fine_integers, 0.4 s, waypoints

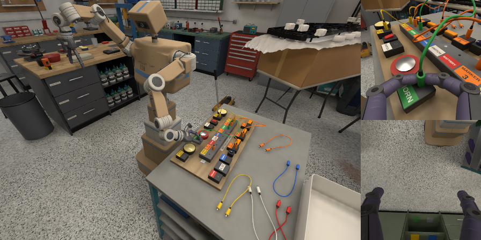R 430 -294 1221, 2 0 -100, 0 100 0, 126, tips 0 -74 146, 0 74 147. L 213 511 886, -80 42 -42, 47 89 -1, 7, tips 0 12 129, 0 -11 130. Base. Camera 856 840 1551, -64 -48 -60, -60 80 0
42985,-29371,122095,18,31192,19,12610,0,-7440,14612,0,7366,14673,21337,51146,88585,-4888,-19604,-3007,715,0,1239,12886,0,-1136,13011,0,0,0

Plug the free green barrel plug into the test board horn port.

43073,-29142,122098,18,31194,1,12610,0,-7436,14613,0,7361,14675,21425,51245,88422,-5018,-19632,-2934,0,0,-647,11510,0,1870,10626,3,-3,0
